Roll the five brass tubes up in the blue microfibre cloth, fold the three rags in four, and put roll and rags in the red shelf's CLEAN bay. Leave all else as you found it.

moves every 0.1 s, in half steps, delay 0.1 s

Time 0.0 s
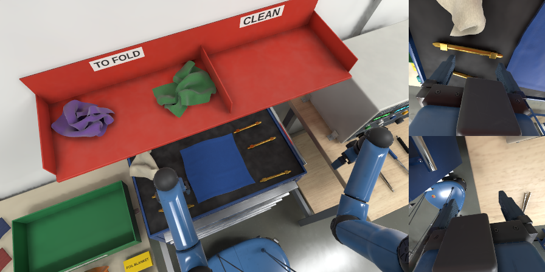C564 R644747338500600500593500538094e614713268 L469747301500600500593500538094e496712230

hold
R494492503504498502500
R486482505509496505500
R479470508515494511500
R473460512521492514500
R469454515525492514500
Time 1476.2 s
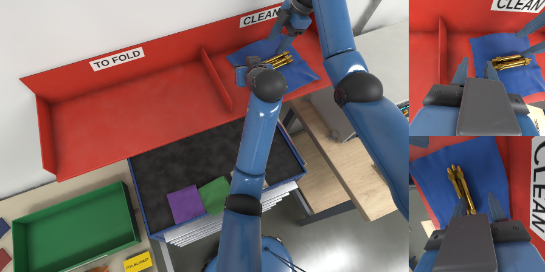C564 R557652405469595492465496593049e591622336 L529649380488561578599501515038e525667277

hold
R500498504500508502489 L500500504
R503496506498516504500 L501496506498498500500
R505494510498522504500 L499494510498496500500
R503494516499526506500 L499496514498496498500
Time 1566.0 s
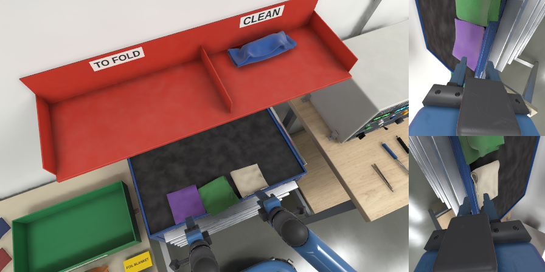C564 R550738300476577559470437571030e625703214 L486738274476577559530564429044e528703165

R497498510473502488500 L495498512471500489500
R497502508473500488500 L495500512473500490500
R497504510473500488500 L495506510473500490500
R497508508473500488500 L495508512473500488500
R499508508473500490500 L493510513473500488500
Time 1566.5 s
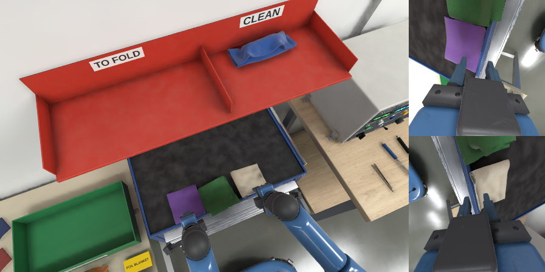C564 R549738303486592536465461585030e612702227 L485738278485592536535539415044e521702183

R499508508473500490500 L493510513473500488500
R499508508473500488500 L495508512473500488500
R497508508473500488500 L495506512473500490500
R499506508477500490500 L495506509477500492500
R498502504485500493500 L497504506483500493500
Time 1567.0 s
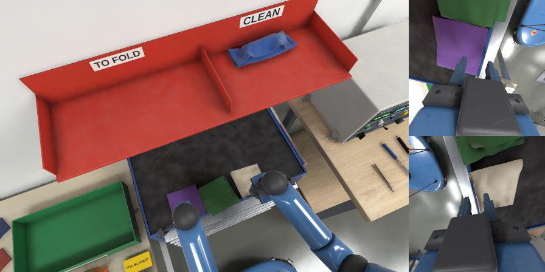C564 R548741305496599510462489592030e602697240 L483740281495599511538512408044e514698201

R500500500492500497500 L500500502491500495500
L502498500498500498500
hold
hold
hold
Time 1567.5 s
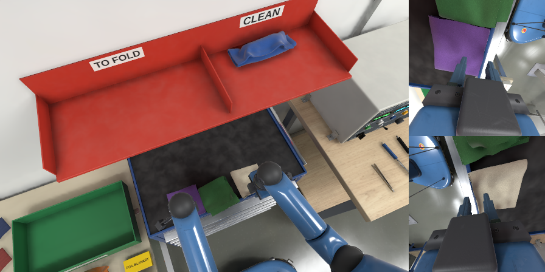C564 R548741306499600503462497592030e600695244 L483741282499600503538503408044e512695207

hold
L500502500
R500502502 L500502500
hold
hold
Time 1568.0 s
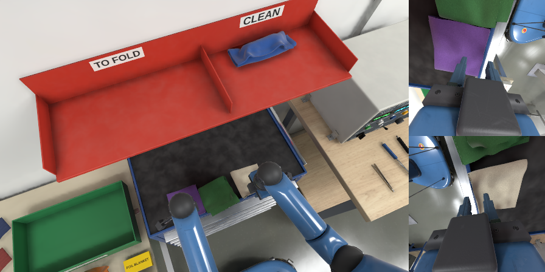C564 R548741306499600503462497592030e600695244 L483741282499600503538503408044e512695207

hold
R498506504
R497514508502500500500
R497516506
R498516500
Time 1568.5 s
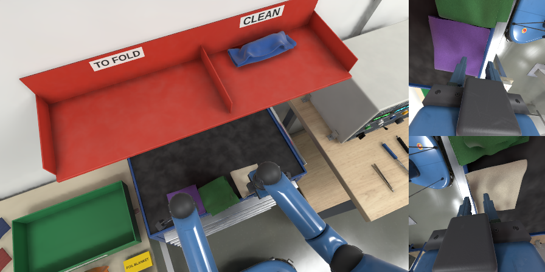C564 R548743307499600504462496592030e599694244 L483741282499600503538503408044e512695207

R500510498
hold
R502500500
hold
hold
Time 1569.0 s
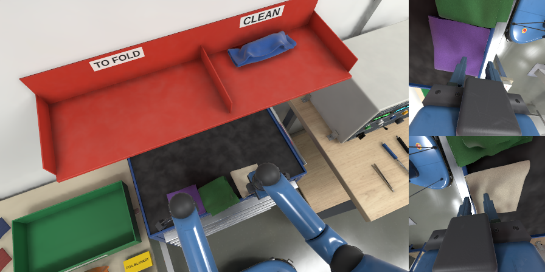C564 R548745307499600504462496592030e599694244 L483741282499600503538504408044e512695207

hold
R500500500
R500502500
R500504500
R500504498
R500504498
R500504500
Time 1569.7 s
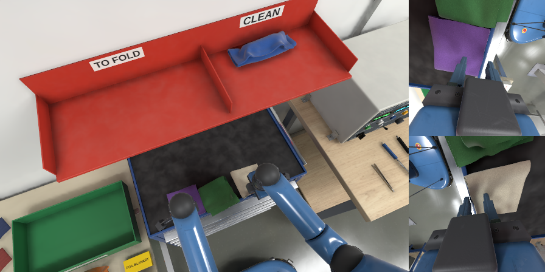C564 R548746307499600504462496592030e599694244 L483741282499600503538503408044e512695207

R500504500
R500504500
R500500500
hold
hold
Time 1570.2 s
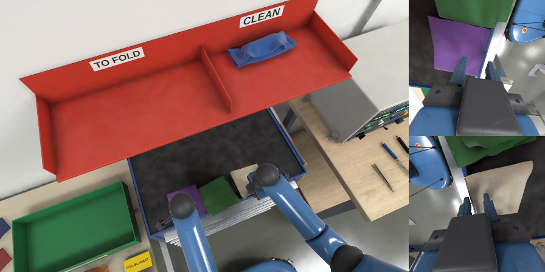C564 R548747307499600504462496592030e599694244 L483741282499600503538504408044e512695207

hold
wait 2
R502498498500500502470
R502496496
hold
R502498496
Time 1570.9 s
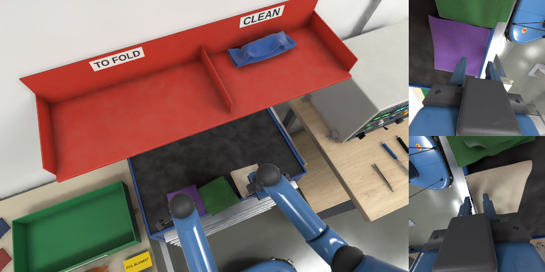C564 R548746307498600504462496592021e600695244 L483741282499600503538503408044e512695207

R504498496
R502498496
R502500496
R502500496
hold
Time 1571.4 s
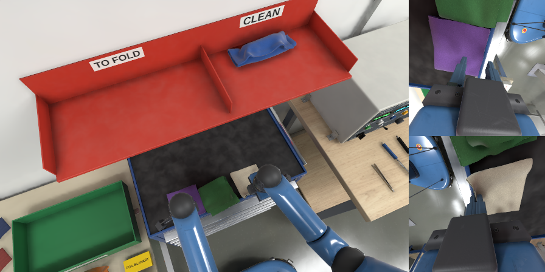C564 R548746306498600504462496592003e601695243 L483741282499600503538503408044e512695207

hold
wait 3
R502494498502500500500
R502488500
R500480502504500502500
R500474504508500503500
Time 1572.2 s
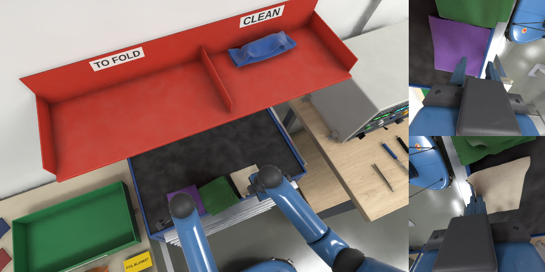C564 R549745306498600505462495592003e601695242 L483741282499600503538503408044e512695207

R499474506510500503500
R499474508508500503500
R499474508509500505500
R499474510510500505500
R499474510512500503500
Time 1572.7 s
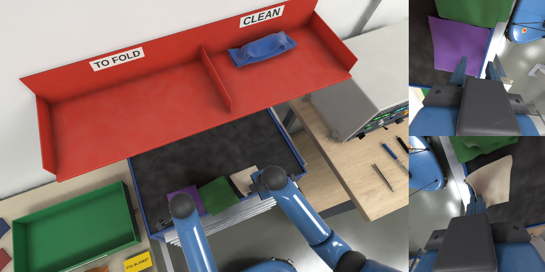C564 R548738308495599513462486592003e602696241 L483741282499600503538503408044e512695207

R499476508510500503500
R499480506508500503500
R499484506506500503500
R498492502504500502500
hold
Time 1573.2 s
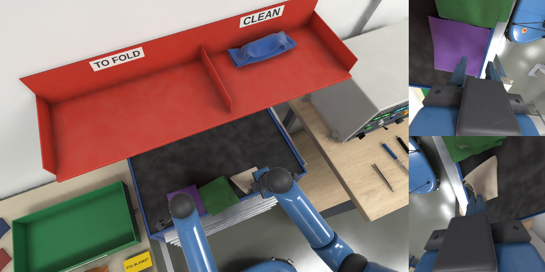C564 R548732310491597521463477590003e603697239 L483741282499600503538503408044e512695207

R500500500
hold
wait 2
R503486506504500502500
R507472511510500505500
R510460517515500507500
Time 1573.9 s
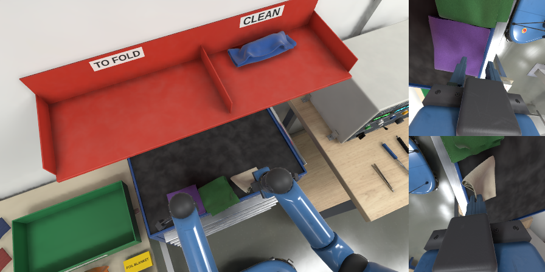C564 R548731311491597523463475589003e603697239 L483741282499600503538503408044e512695207

R512452521519500508500
R512448523521500508500
R512448523521500508500
R514446525519500508500
R518444526519500508500
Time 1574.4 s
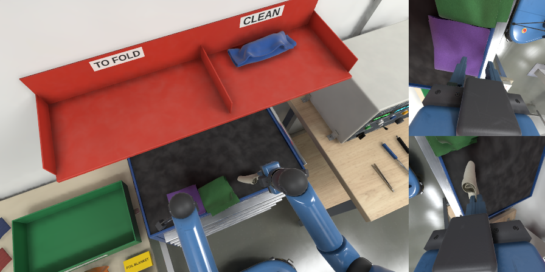C564 R551718316484590540465457584003e606698237 L483741282499600503538503408044e512695207

R527440530519500506500
R535438531517500507500
R539436531517500507500
R541434532517500507500
R541432532517500507500
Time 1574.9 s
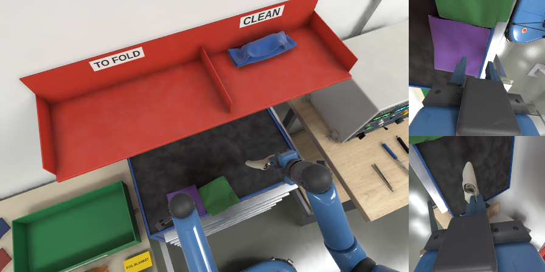C564 R559701325477581554469442575003e609699238 L483741282499600503538503408044e512695207

R539434533517500507500
R539434533517500507500
R539432533517500507500
R541432532517500507500
R541434532517500507500
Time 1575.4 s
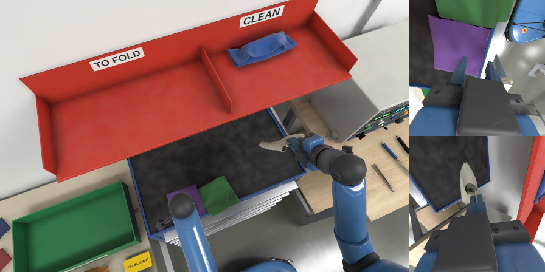C564 R570682334472570566473429565003e611697244 L483741282499600503538503408044e512695207

R541434532517502507500
R541434534517502507500
R539436535515500507500
R539440535512500505500
R539442537510500503500
